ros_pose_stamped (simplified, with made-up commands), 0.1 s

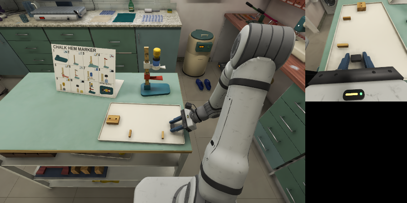R 420 44 22, 0 78 -63, 100 1 0, 41. Base. Camera 3 150 667, 68 0 -73, 0 -100 0
pose: {position: {x: 0.4203, y: 0.0444, z: 0.0222}, orientation: {x: -0.637, y: -0.641, z: -0.303, w: 0.304}}
gripper: {position: 0.0405}
base: {forward: 0.0000, left: 0.0000, turn_left: 0.000}

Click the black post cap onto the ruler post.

pose: {position: {x: 0.4204, y: 0.0433, z: 0.0220}, orientation: {x: -0.637, y: -0.640, z: -0.304, w: 0.305}}
gripper: {position: 0.0005}
